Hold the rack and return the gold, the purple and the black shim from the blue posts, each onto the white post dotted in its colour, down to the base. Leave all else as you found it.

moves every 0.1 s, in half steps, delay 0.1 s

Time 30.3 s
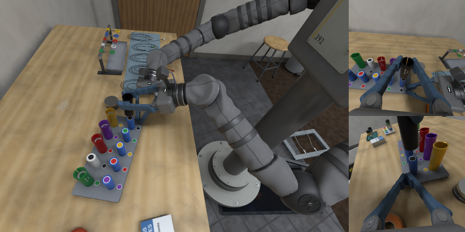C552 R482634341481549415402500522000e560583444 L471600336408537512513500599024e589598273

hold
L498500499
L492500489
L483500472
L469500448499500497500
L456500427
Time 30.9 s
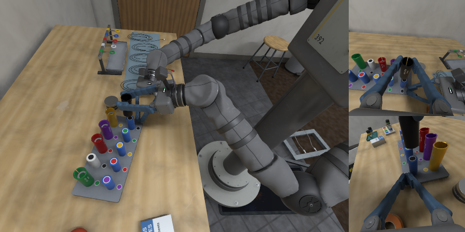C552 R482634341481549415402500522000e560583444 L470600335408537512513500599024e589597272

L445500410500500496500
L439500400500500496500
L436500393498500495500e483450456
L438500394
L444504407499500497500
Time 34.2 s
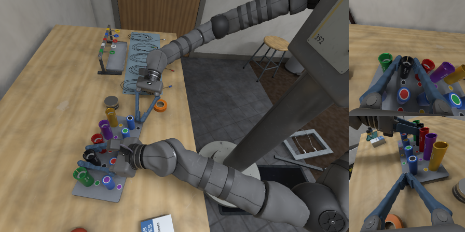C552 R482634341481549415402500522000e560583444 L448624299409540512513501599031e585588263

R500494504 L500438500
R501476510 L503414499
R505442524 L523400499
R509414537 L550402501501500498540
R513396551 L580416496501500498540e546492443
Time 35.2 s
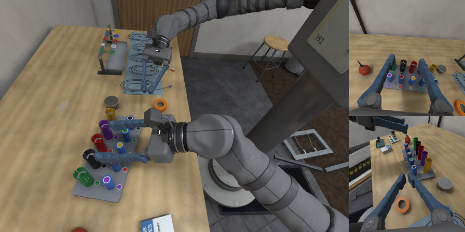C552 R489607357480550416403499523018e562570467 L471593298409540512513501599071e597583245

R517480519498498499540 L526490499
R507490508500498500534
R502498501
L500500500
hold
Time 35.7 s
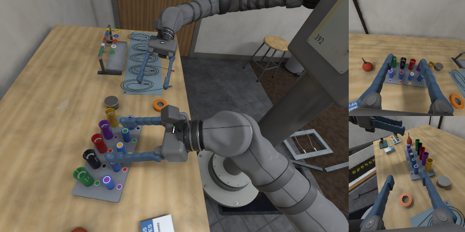C552 R492603360481550416402500522080e564568474 L476591297409540512513501599080e601582241

hold
hold
hold
hold
hold
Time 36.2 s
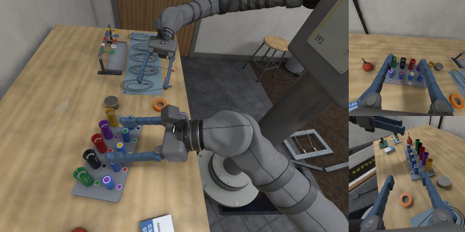C552 R492603360481550416402500522080e564568473 L476591297409540512513501599080e601582241

hold
hold
hold
hold
hold
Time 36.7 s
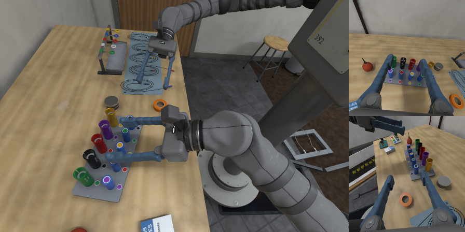C552 R492603360481550416402500522080e564568473 L476591297409540512513501599080e601582241

done
